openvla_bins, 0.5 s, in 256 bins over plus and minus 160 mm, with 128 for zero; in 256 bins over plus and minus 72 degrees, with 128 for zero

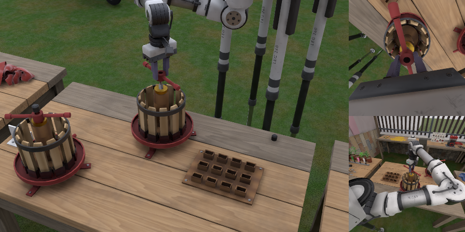R -49 -148 1353, 1 78 62, -80 38 -47, 34. Base. Camera 1016, -1 -78 -62

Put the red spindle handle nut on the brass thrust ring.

128 141 138 128 128 128 1 128 128 128
